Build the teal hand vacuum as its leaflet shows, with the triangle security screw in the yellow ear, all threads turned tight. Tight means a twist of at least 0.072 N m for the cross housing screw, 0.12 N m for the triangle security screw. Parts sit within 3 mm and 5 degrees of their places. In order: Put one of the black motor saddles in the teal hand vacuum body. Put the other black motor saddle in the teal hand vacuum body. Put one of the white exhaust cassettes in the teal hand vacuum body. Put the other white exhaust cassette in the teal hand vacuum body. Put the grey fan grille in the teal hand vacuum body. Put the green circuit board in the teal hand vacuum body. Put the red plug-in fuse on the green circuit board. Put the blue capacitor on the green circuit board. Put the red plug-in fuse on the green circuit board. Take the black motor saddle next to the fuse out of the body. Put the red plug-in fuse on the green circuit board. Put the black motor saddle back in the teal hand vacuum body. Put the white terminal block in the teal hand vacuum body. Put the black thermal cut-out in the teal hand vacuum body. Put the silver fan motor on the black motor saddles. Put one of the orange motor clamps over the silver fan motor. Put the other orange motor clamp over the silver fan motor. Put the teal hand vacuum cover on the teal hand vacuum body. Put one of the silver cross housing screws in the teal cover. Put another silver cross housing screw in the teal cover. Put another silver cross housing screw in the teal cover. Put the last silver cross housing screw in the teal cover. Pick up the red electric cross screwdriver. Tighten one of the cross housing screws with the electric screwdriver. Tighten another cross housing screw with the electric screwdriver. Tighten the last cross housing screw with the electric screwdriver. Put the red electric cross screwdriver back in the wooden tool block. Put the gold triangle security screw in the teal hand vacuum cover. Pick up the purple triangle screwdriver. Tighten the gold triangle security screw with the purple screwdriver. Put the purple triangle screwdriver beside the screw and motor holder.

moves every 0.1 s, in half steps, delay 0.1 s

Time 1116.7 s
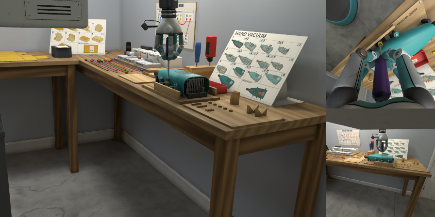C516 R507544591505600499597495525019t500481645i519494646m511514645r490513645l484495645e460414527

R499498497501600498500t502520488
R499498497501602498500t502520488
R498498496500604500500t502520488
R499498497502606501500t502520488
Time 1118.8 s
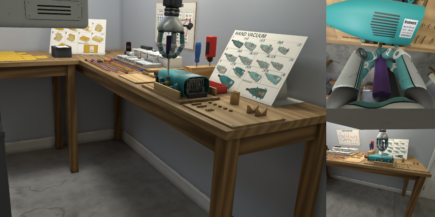C516 R507542591497600495479495402019t500481645i519494646m511514645r490513645l484495645e462416528

R499498497500390500500t502520488
R499496497500388500500t502520488l520502488
R499496497500390500500t502520488
R499496497500392500500t502520488
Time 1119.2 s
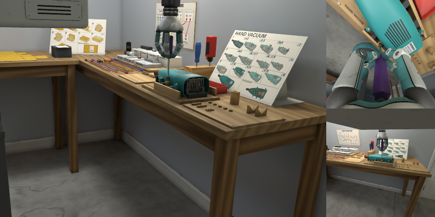C516 R507542591502600494557495418019t500481645i519494646m511514645r490513645l484495645e461415528

R500498496500396500500t502520488
R500498496500398500500t502520488
R499498497500398500500t502520488
R499498497500398500500t502520488
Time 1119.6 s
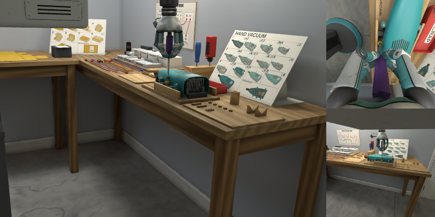C516 R507542591505600497598495482019t500481645i519494646m511514645r490513645l484495645e460414527

R499496497500398500500t502520488
R499496497500400500500t502520488
R499498497500402500500t502520488
R499498497500404500500t502520488
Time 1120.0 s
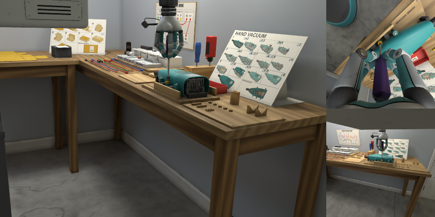C516 R507542591506600501583495555019t500481645i519494646m511514645r490513645l484495645e460412526

R499498497500404500500t502520488
R499496497500406500500t502520488
R499496497500406500500t502520488
R499498497500406500500t502520488
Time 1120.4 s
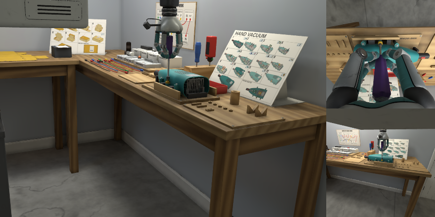C516 R507542591503600504527495596019t500481645i519494646m511514645r490513645l484495645e461412525

R498498499500404500500t502520488
R499496497500402500500t502520488
R499498497500410500500t502520488
R499498497500426500500t502520488
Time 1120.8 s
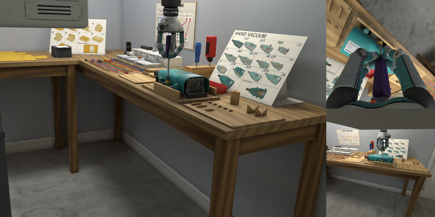C516 R507542591499600505457495590019t500481645i519494646m511514645r490513645l484495645e462413525

R498500496500452500500t502520488
R499502497t502520488
R499504497500500500500t502520488
R499506497500506500500t502520488
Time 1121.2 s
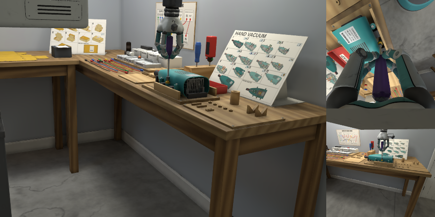C516 R507543591498600505433495574019t500481645i519494646m511514645r490513645l484495645e462414526

R499504497500508500500t502520488
R499502497500510500500t502520488
R499498497500508500500t502520488m492485491
Rt502520488
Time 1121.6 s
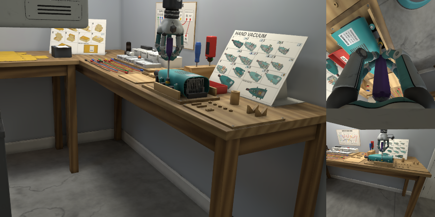C516 R507544591498600505437495578019t500481645i519494646m511514645r490513645l484495645e463414526

Rt502520488
Rt502520488
Rt502520488
R499498497501508498500t502520488
R499498497501524498500t502520488
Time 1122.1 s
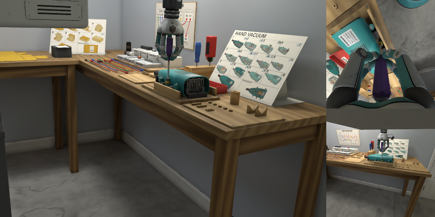C516 R507544591498600505440495580019t500481645i519494646m511514645r490513645l484495645e462414526

R498498496500548500500t502520488
R498498496500574500500t502520488
R499498497500590500500t502520488
R499498497500596500500t502520488
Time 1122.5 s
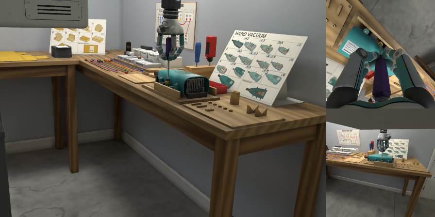C516 R507544591501600505486495599019t500481645i519494646m511514645r490513645l484495645e462413526

R499498497502596501500t502520488
R499498497500594500500t502520488
R499498494500590500500t502520488
R498498496500580500500t502520488
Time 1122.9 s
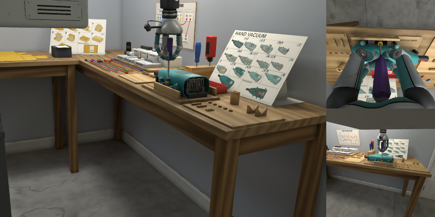C516 R507544591504600503553495584019t500481645i519494646m511514645r490513645l484495645e461413526

R499498497500572500500t502520488
R499498497500570500500t502520488
R499498497500570500500t502520488
R499498497500570500500t502520488
